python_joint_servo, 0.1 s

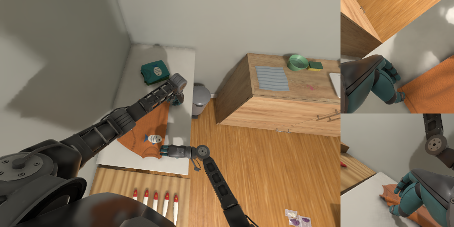R joints 9 21 -54 84 100 -61 -101, 242 78 39, -22 55 -81, -31 75 59, 31, tips 15 24 125, 21 70 125, 4 70 125, -13 70 122. L joints 35 9 -30 56 24 -85 -48, 551 202 40, -23 55 -80, -30 74 60, 31, tips 15 -23 124, 21 -70 125, 4 -70 125, -13 -71 121. Torso joints 497. Base. Camera 209 26 834, 32 17 -93, 47 -88 0
right.servo_j([0.151, 0.361, -0.942, 1.464, 1.745, -1.061, -1.754])
right.gripper.move(0.031)
right.move_thumb(0.015, 0.024, 0.125)
right.move_index(0.021, 0.070, 0.125)
right.move_middle(0.004, 0.070, 0.125)
right.move_ring(-0.013, 0.070, 0.122)
left.servo_j([0.610, 0.151, -0.531, 0.979, 0.412, -1.478, -0.840])
left.gripper.move(0.031)
left.move_thumb(0.015, -0.023, 0.124)
left.move_index(0.021, -0.070, 0.125)
left.move_middle(0.004, -0.070, 0.125)
left.move_ring(-0.013, -0.071, 0.121)
torso.move(0.497)
base.move(0.000, 0.000, 0.000)

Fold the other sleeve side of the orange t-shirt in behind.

right.servo_j([0.162, 0.395, -0.950, 1.524, 1.710, -1.049, -1.687])
left.servo_j([0.600, 0.154, -0.512, 1.018, 0.436, -1.480, -0.844])
left.gripper.move(0.032)
